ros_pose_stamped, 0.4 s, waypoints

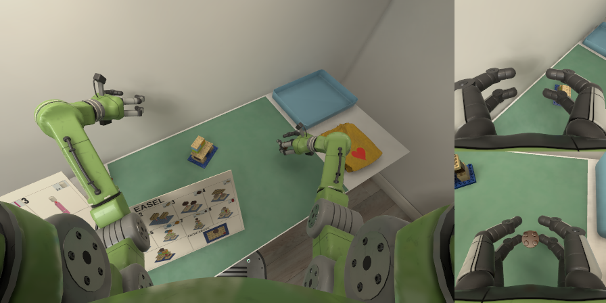R 589 -250 99, 51 47 -72, 66 -75 -2, 25, tips 19 -20 146, 18 21 146, -18 22 147, -18 -22 147. L 588 322 359, 79 -21 -58, -26 -97 -1, 43, tips 18 30 131, 18 -29 130, -18 -29 131, -18 29 130. Base. Head 0 60. Camera 100 0 866, 50 0 -87, 0 -100 0
right_pose: {position: {x: 0.5889, y: -0.2504, z: 0.0987}, orientation: {x: -0.868, y: -0.326, z: -0.347, w: 0.142}}
right_gripper: {position: 0.0251}
right_thumb: {thumb_x: 0.0185, thumb_y: -0.0203, thumb_z: 0.1462}
right_index: {index_x: 0.0184, index_y: 0.0208, index_z: 0.1463}
right_middle: {middle_x: -0.0184, middle_y: 0.0217, middle_z: 0.1468}
right_ring: {ring_x: -0.0184, ring_y: -0.0218, ring_z: 0.1468}
left_pose: {position: {x: 0.5884, y: 0.3219, z: 0.3585}, orientation: {x: 0.881, y: -0.119, z: 0.455, w: 0.056}}
left_gripper: {position: 0.0431}
left_thumb: {thumb_x: 0.0184, thumb_y: 0.0298, thumb_z: 0.1306}
left_index: {index_x: 0.0184, index_y: -0.0292, index_z: 0.1303}
left_middle: {middle_x: -0.0184, middle_y: -0.0293, middle_z: 0.1307}
left_ring: {ring_x: -0.0184, ring_y: 0.0291, ring_z: 0.1302}
base: {forward: 0.0000, left: 0.0000, turn_left: 0.000}
head: {pan: 0.001, tilt: 1.047}

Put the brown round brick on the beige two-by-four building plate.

right_pose: {position: {x: 0.6224, y: -0.1089, z: 0.1197}, orientation: {x: -0.845, y: -0.379, z: -0.341, w: 0.162}}
right_gripper: {position: 0.0255}
right_thumb: {thumb_x: 0.0185, thumb_y: -0.0205, thumb_z: 0.1462}
right_index: {index_x: 0.0184, index_y: 0.0211, index_z: 0.1464}
right_middle: {middle_x: -0.0184, middle_y: 0.0137, middle_z: 0.1448}
right_ring: {ring_x: -0.0184, ring_y: -0.0133, ring_z: 0.1438}
left_pose: {position: {x: 0.5880, y: 0.3224, z: 0.3585}, orientation: {x: 0.881, y: -0.120, z: 0.455, w: 0.057}}
left_gripper: {position: 0.0432}
left_thumb: {thumb_x: 0.0184, thumb_y: 0.0301, thumb_z: 0.1306}
left_index: {index_x: 0.0184, index_y: -0.0294, index_z: 0.1303}
left_middle: {middle_x: -0.0184, middle_y: -0.0288, middle_z: 0.1308}
left_ring: {ring_x: -0.0184, ring_y: 0.0293, ring_z: 0.1303}
base: {forward: 0.0000, left: -0.0001, turn_left: 0.000}
